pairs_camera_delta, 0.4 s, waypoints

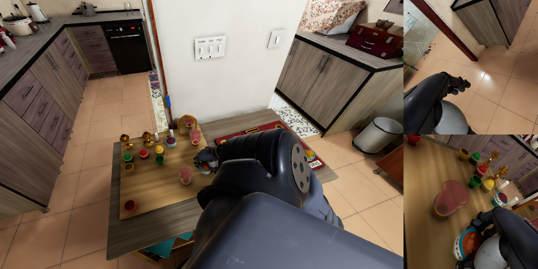R 17 154 744, 0 68 73, -90 -31 30, 51, tips 16 14 125, 21 79 125, 4 80 126, -13 73 122, -28 75 110. L -469 447 170, 0 68 73, 96 21 -20, 96, tips 15 12 123, 21 -106 124, 4 -106 125, -13 -107 122, -28 -104 102. Base. Head -61 47. Camera 726, 0 -68 -73

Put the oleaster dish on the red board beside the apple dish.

R: position x=+100 y=-89 z=+43 rotation rx=-0.2 ry=+15.1 rz=+16.5 grip=-15 thumb thumb_x=+1 thumb_y=+18 thumb_z=-2 index index_x=+0 index_y=-10 index_z=-1 middle middle_x=+0 middle_y=-8 middle_z=-1 ring ring_x=+0 ring_y=-1 ring_z=+0 little little_x=+0 little_y=+0 little_z=+0 | L: position x=+0 y=+0 z=+0 | base forward=+0 left=+0 turn_left=+0.0
